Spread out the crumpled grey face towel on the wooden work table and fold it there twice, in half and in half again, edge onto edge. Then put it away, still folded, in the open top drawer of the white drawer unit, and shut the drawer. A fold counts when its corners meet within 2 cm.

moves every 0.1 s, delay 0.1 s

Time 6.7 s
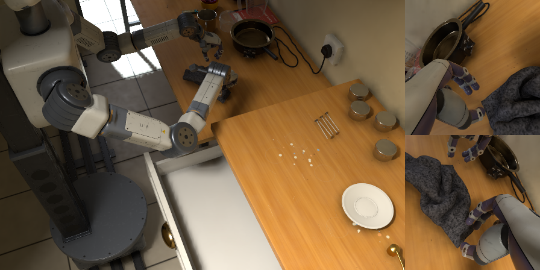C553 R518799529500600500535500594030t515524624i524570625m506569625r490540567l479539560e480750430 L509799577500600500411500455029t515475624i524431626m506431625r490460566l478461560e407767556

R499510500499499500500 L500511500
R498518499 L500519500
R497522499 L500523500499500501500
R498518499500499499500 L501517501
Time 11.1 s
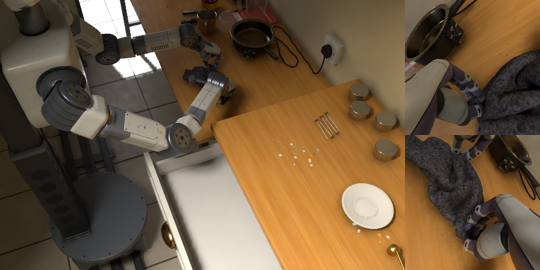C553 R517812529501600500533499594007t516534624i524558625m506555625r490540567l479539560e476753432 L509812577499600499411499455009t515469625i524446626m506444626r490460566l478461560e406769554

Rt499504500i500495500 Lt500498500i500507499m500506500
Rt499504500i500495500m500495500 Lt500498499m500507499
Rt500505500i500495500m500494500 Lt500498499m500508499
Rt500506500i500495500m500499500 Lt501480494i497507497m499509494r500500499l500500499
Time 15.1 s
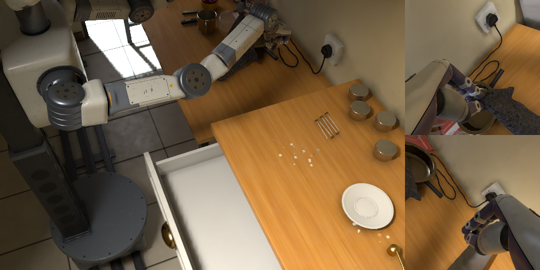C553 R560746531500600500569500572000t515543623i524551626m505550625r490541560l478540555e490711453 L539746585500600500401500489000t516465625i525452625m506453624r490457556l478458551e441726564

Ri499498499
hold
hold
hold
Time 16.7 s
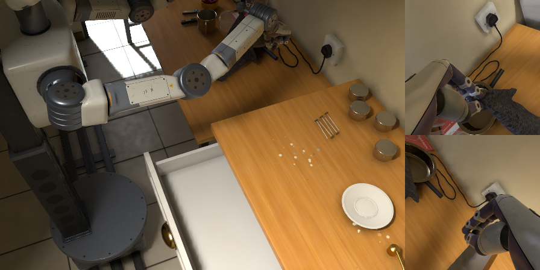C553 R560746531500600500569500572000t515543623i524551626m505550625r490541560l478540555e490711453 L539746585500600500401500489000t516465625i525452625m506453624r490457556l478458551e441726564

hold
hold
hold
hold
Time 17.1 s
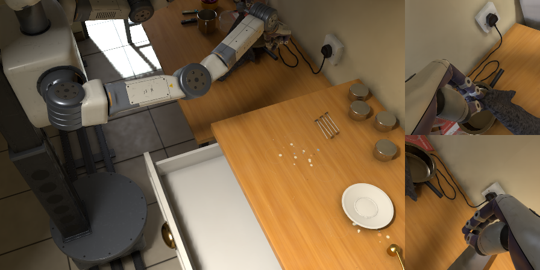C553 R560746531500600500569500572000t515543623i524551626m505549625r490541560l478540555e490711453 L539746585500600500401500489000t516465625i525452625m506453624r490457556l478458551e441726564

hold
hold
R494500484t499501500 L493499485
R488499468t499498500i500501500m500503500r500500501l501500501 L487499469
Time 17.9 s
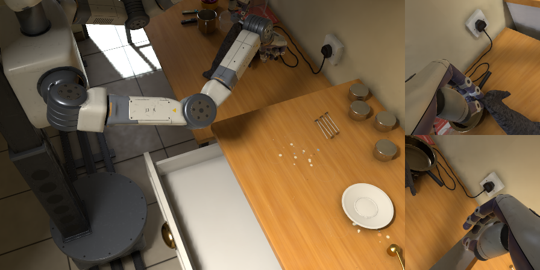C553 R554745512500600501569499572023t514527624i525565627m505567627r490541563l478540557e494722428 L531745566501600501401501488000t516465625i525452625m506453624r490457556l478458551e435736566

R480499449m501503499r500500502l500500501 L479500451e492515497
R480500449t500499500r500500502 L479499450e494511499
R479502450499499501500 L477503452e493512498
R476505456499498501500t501501501r500499501l501499501 L473509458
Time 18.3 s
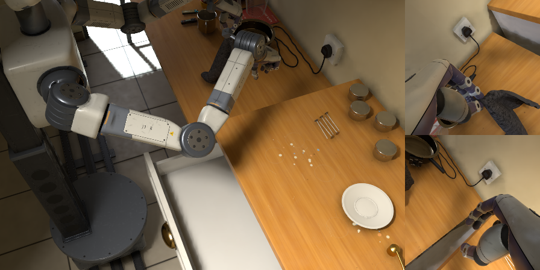C553 R547745495500600500569499572031t514523624i524569626m506570626r490541565l478540558e493727413 L524745550501600500401501488000t516465625i525452625m506453624r490457556l478458551e432740565

R474512473499495501500r500499501 L471522475
R474519493500493501500t501501500 L470533493
R476525512500491501500 L473541512
R479528522500491500500 L475541523
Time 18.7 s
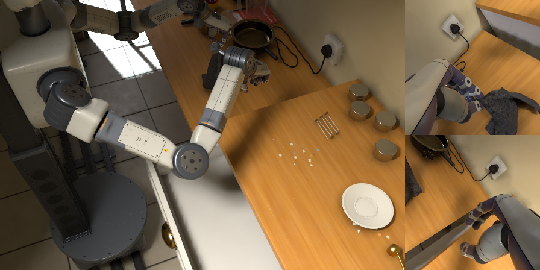C553 R537750487500600500564500577030t515524625i524569626m506570626r490540566l479539559e489731399 L513754541501600500401501489000t516465625i525452625m506453624r490457556l478458551e426749564

R482530529500491500500 L477539530
R484531531500491500500 L477537532
R485533533500491501500 L477536534
R486533535500491500500 L478534536
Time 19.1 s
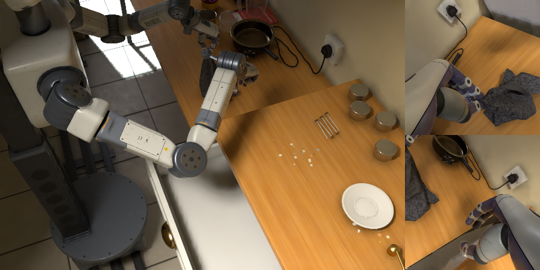C553 R531761497500600500554500584030t515525624i524569626m506570626r490540566l479539559e487737403 L504768553500600500401500488000t516465625i525452625m506453624r490457556l478458551e411757570

R487534537500491500500 L479534537
R488534538500491500500 L479534537
R490534539500492500500 L480534536
R491534540500492500500 L480534535
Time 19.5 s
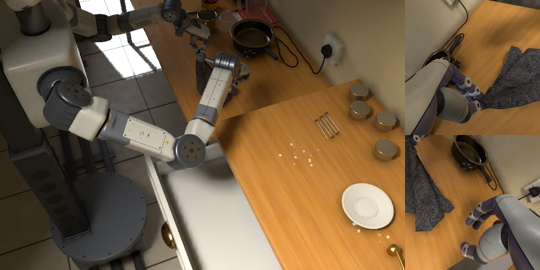C553 R525776513499600500543501590030t515525624i524569626m506570626r490540566l479539559e485743417 L495783568500600500401500489000t516465625i525452625m506453624r490457556l478458551e393760576

R493532539500493499500 L481533534
R494531537500493499500 L482531532
R495526533501494499500 L485526527
R496521527501495500500 L488521522
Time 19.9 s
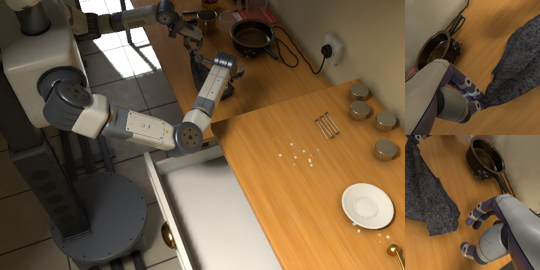C553 R523786526500600499535501594030t515525624i524569626m506570626r490540566l479539559e484745427 L489794579500600500401500489000t516465625i525452625m506453624r490457556l478458551e385761579

R498513516 L493513513
L497506506
hold
hold
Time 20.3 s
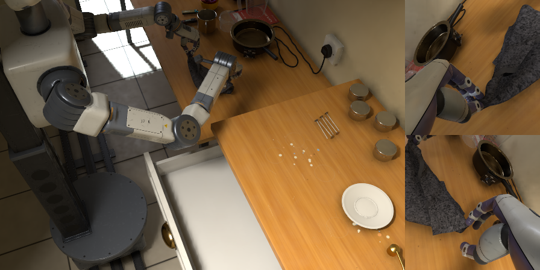C553 R522791532499600500532500595030t515525624i524569626m506570626r490540566l479539559e482746434 L487798584500600500401500489000t516465625i525452625m506453624r490457556l478458551e381760580

hold
hold
R494511503500501500500
R487522506500503500500
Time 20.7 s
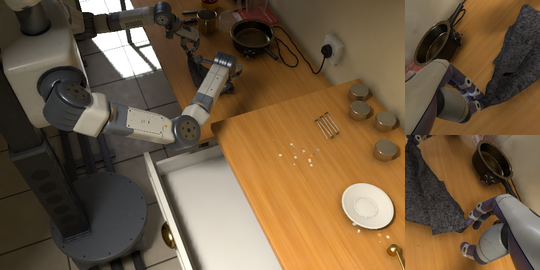C553 R522791531500600500532500595030t515525624i524569626m506570626r490540566l479539559e482746434 L487798584500600500401500489000t516465625i525452625m506453624r490457556l478458551e381760580

R480533508500505500500
R480536508500506500500
R483536507500505500500
R489533505500503500500
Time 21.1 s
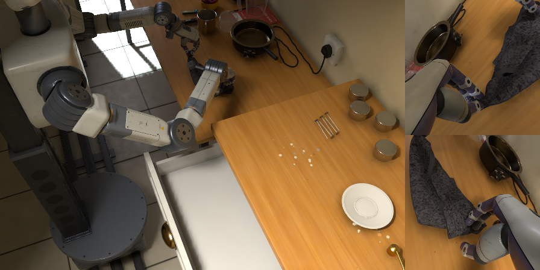C553 R515805535499600500539500592030t515525624i524569626m506570626r490540566l479539559e476753436 L487798584500600500401500489000t516465625i525452625m506453624r490457556l478458551e381760580

R495527502
R498521501
R500512500
Ri500501500e501499500
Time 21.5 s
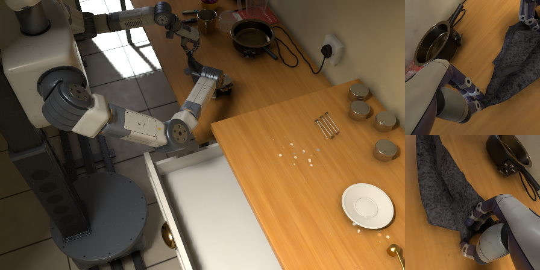C553 R514811536500600501539499592028t515525624i523568625m506568625r490540566l479539559e474755437 L487798583500600500401500489000t516465625i525452625m506453624r490457556l478458551e381760580

hold
Ri501502500
Rm500502501
Rt500503500i501499501m500499501
Rt500505500i500498501m500497501
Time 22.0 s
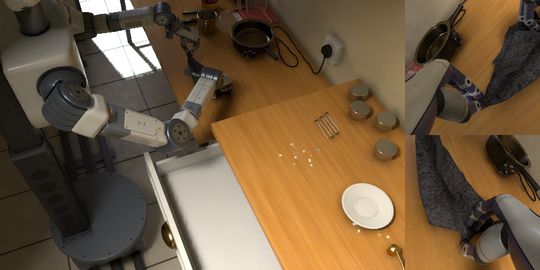C553 R514812536500600501540499592028t515525624i524568625m506568625r490540566l479539559e474754437 L486798583500600500401500489000t516465625i525452625m506453624r490457556l478458551e381760580

Ri500497501m500496501
Rt500505500i500495500m500496500
Rt500504500i500495500m500495500
Rt500504500i500494500m500495500
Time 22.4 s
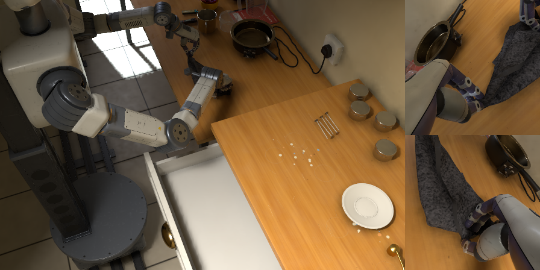C553 R514811536500600502540498592018t515531624i524564626m506564625r490540566l479539559e474754437 L486798583500600500401500489000t516465625i525452625m506453624r490457556l478458551e381760580

Rt500504500i500494500m500496500
Rt500504500i500494500m500495500
Rt500504500i500494499
Rt500504500i500499499m500496500
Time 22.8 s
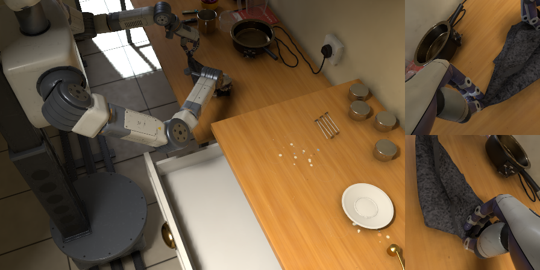C553 R514811536500600502540498592008t516535624i524558626m506559625r490540566l479539559e474754437 L486798583500600500401500489000t516465625i525452625m506453624r490457556l478458551e381760580

Rt499505500m500496500
Rt499505500i500501500m500496500
Rt500506499i500501500m500500501
Rt500508499m500501500
hold
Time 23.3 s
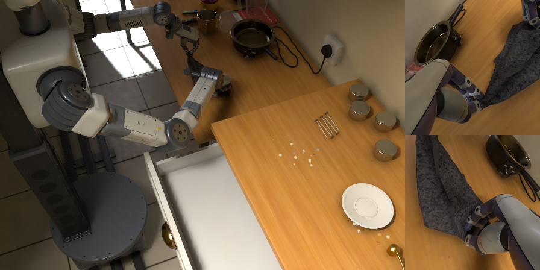C553 R513811536500600501539499592003t515538625i524558625m506556626r490540566l479539559e474754437 L486798583500600500401500489000t516465625i525452625m506453624r490457556l478458551e381760580

Ri500501501
Rt500507497i500499500m500497499
Rt502522490i498491497m499490496r500500498l500500499
Rt504536480i497484493m499483491r500500497l500500497
Rt505539476i497482491m499480489r500500497l501500497
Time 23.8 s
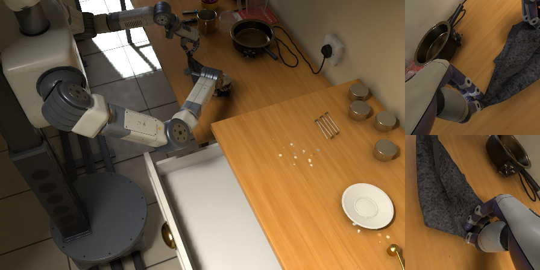C553 R513812536500600501539499592000t516544624i523556624m506557625r490540565l479539559e474754437 L486798583500600500401500489000t516465625i525452625m506453624r490457556l478458551e381760580

Ri497485493r500500497
Ri497488494r500500497l501501498
Rt505534478r500500497l500500498
Rr500500497l500500498
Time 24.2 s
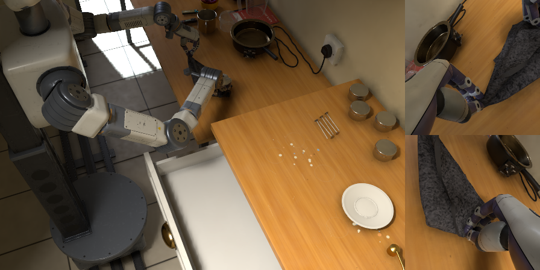C553 R513812536500600501539499592000t515548623i523552623m504556624r490540562l479539556e474754437 L486798583500600500401500489000t516465625i525452625m506453624r490457556l478458551e381760580

Rr500501497l500500498
Rl500501498
Rr500501498l500501498
L501500500
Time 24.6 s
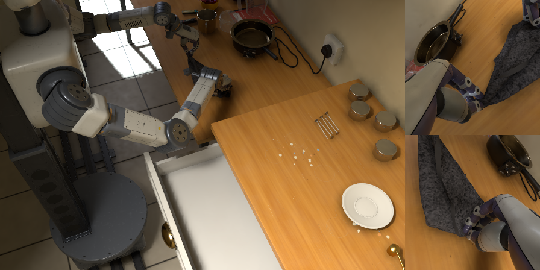C553 R513812536500600501539499592000t515548622i524551623m504556624r490541558l479540553e474754437 L486798583500600500401500489000t516465625i525452625m506453624r490457556l478458551e381760580

R502495497499501500500r499501499l500501499 L503494500
R503481496499502500500 L506485500
R505462495499503500500r500501499l500501499 L510473501
R506447496t505532479r500501499 L513465500
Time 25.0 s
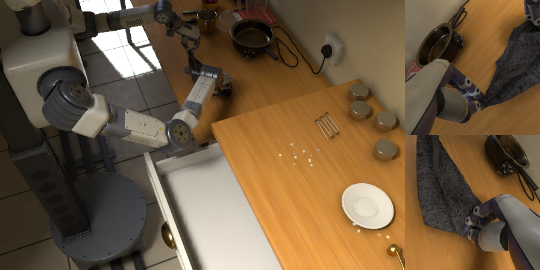C553 R514806535500600500541500591000t516550622i525552623m503555624r490542557l478541551e476753435 L488793584500600500401500489000t516465625i525452625m506453624r490457556l478458551e383759581

R510440495500503500500 L516458500500499500500
R514439495500504501500 L520455499
R519440495500505501500r500501500 L523453499500498500500
R521442495500505501500 L525453499
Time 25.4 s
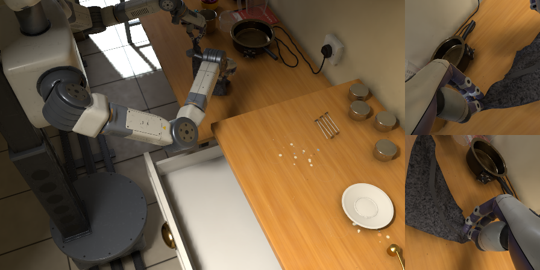C553 R518786533500600500545500589000t516550622i525552623m503555624r490542556l478542551e480748434 L494779583501600500401501488000t516465625i525452625m506453624r490457556l478458551e390756582

R523441495500505500500e518470503 L526451499500498500500
R522442495499505500500 L526450499
R525441495499505500500 L528451499501498500500
R527444495500505500500 L530453499501498500500
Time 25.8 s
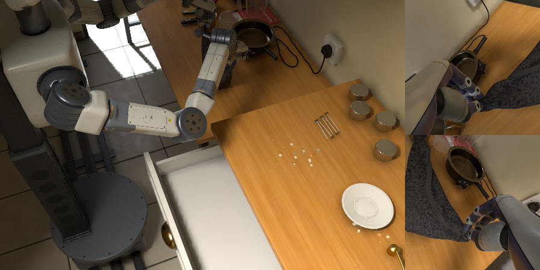C553 R526763531500600500551500586000t516550622i525552623m503555624r490543556l478542551e487738435 L504760583500600500401500485000t516465625i525452625m506453624r490457556l478458551e404749583

R535452497500506500500 L538461500
R545464499500507500500 L547469501500501500500
R553478500500508500500 L554481502500502500500
R554492502500507500500 L555493503500503500500
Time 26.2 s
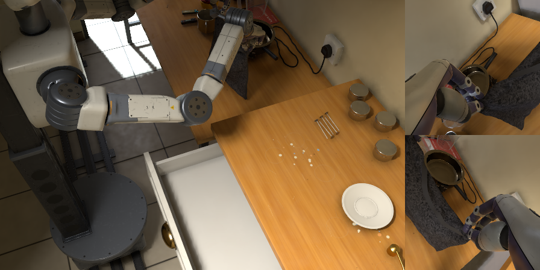C553 R541746530499600500558501582000t516550622i525552623m503555624r490543556l478542551e491725440 L519746583500600500401500485000t516465625i525452625m506453624r490457556l478458551e421738580

R550500503500507499500t505531480 L550501502
R542502503500506499500 L542502502500502499500
R528502502 L527502502
R513501501 L513501502
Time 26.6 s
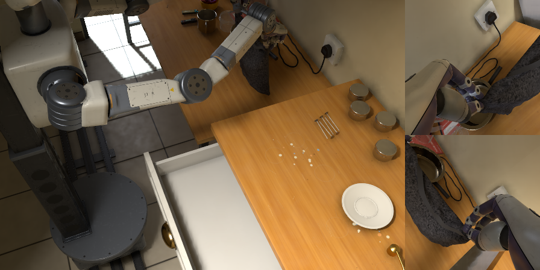C553 R559746531498600500564501576000t516551622i525553623m503555624r490543556l478542551e490711453 L538745584499600499401499488000t516465625i525452625m506453624r490457556l478458551e438723571

L503501501501500499500
hold
hold
hold
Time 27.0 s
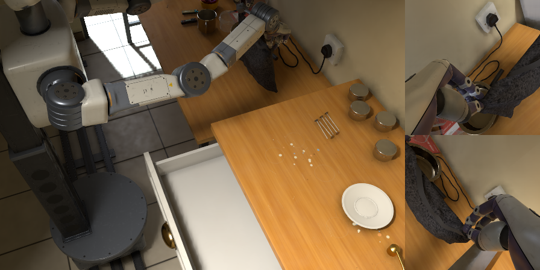C553 R560746531499600500565500576000t516551622i525553623m503555624r490543556l478542551e490710454 L539746584500600500401500488000t516465625i525452625m506453624r490457556l478458551e438723570

hold
hold
hold
hold
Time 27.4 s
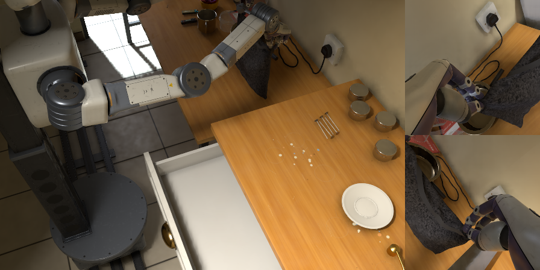C553 R560746531499600500565500576000t516551622i525553623m503555624r490543556l478542551e490711454 L539746584500600500401500488000t516465625i525452625m506453624r490457556l478458551e438723570

hold
R486508494 L486508495
R471517487500499500500 L472517490
R457527481500498500500e504549450 L459526485500499500500
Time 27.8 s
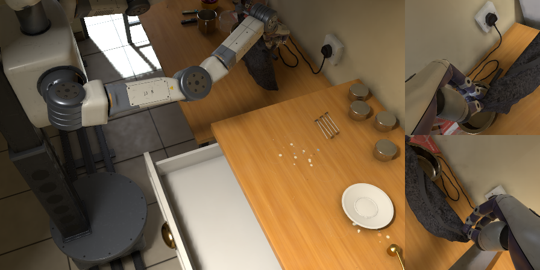C553 R556749529500600500564500577000t516551622i525553623m503555624r490543556l478542551e491718447 L534749583500600500401500488000t516465625i525452625m506453624r490457556l478458551e434729573

R453530480500497500500 L456529483
R452536480500495501500 L455535483499498500500
R454539482500493501500 L457539484
R457541483500491501500 L459541484499498501500
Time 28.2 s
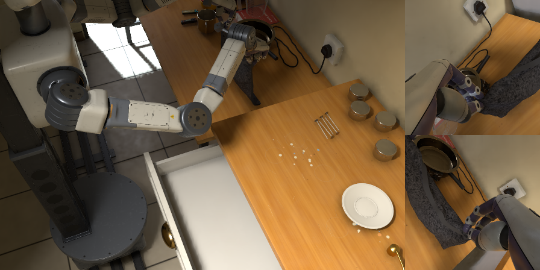C553 R540759523500600500561500579000t516551621i525553623m503555624r490543556l478542551e490730434 L520759577501600500401501486000t516465625i525452625m506453624r490457556l478458551e422742576

R458542484500491501500 L461542484
R458544483499492501500 L461543484500498501500e457526503
R458544483499492501500 L462544485
R460544484500492501500 L463544486500499500500
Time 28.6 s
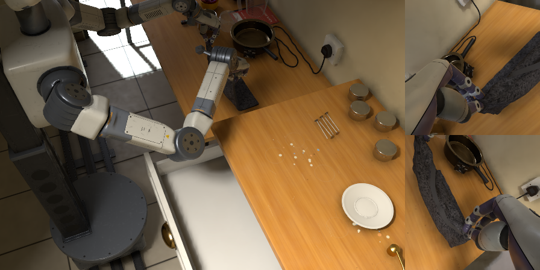C553 R524775516500600500552500586000t516551621i525553623m503555624r490543556l478542551e485743421 L505775571501600500401501484000t516465625i525452625m506453624r490457556l478458551e406754577

R462545485500492500500 L465546486500499500500
R462548485500492500500 L466548487500498500500
R464548486500491500500e482517477 L467547487499498501500
R466546487500492501500 L469546488
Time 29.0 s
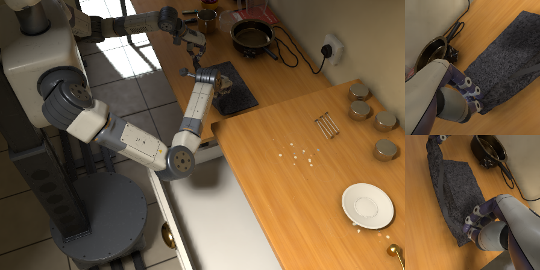C553 R508795510500600500541500591000t516552621i525553623m503555624r490543556l478542551e476754409 L490795565501600500402501481000t516465625i525452625m506453624r490457556l478458551e386763575

R470543488500492501500 L472543489500499500500
R474537490500493500500 L476537490500499500500
R479529491500495500500 L481529492
R487517495500497500500 L488517495500499500500
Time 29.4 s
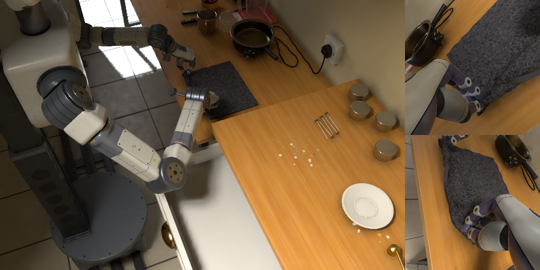C553 R499808506500600500533500594000t516552621i525553623m503555624r490543556l478542551e471758404 L481808562500600500402500480000t516465625i525452625m506453624r490457556l478458551e377766572

R494508498 L495508498
hold
hold
hold
